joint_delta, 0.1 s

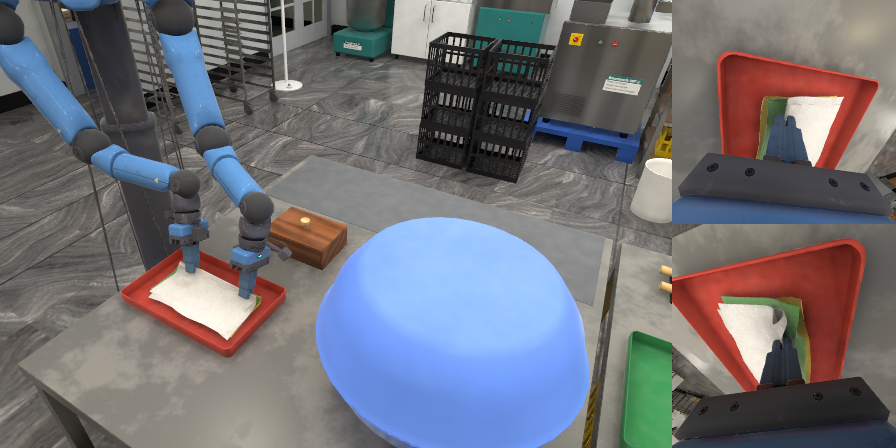R joints -48 31 59 -21 -79 5, 525 167 44, 39 -9 -92, -64 69 -34, 3. L joints 14 33 58 17 -81 -152, 659 293 45, 23 -24 -94, 65 -68 33, 2. Torso joints 770. Base. Camera 1522 273 846, -78 23 -58, 28 96 1

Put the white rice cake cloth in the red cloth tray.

R495492507497506503503 L505495504503503492498 B500500500
